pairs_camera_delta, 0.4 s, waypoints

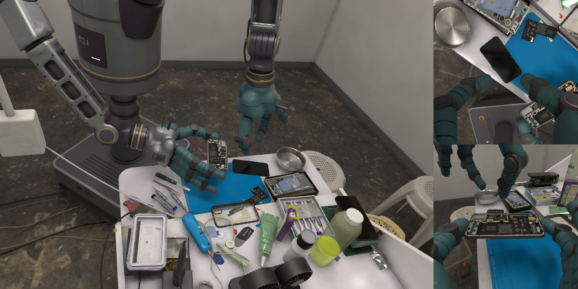R -11 32 1007, 95 22 24, 2 69 -72, 137, tips 0 -86 232, 37 124 232, 0 79 234, -37 125 232. L 129 -10 1027, 0 77 64, -60 51 -62, 55, tips 0 43 232, 37 -164 206, 0 -40 234, -37 -164 207. Camera 789, 16 -72 -67

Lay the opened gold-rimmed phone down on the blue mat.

R: position x=+0 y=+0 z=-1 rotation rx=+0.0 ry=+0.0 rz=+0.1 grip=-15 thumb thumb_x=+0 thumb_y=+30 thumb_z=-1 index index_x=+0 index_y=+0 index_z=-1 middle middle_x=+0 middle_y=-47 middle_z=-6 ring ring_x=+0 ring_y=+0 ring_z=+0 | L: position x=-59 y=-1 z=-31 rotation rx=-3.1 ry=+18.1 rz=+19.1 grip=+1 thumb thumb_x=+0 thumb_y=+0 thumb_z=+0 index index_x=+0 index_y=+0 index_z=+0 middle middle_x=+0 middle_y=+0 middle_z=+0 ring ring_x=+0 ring_y=+0 ring_z=+0
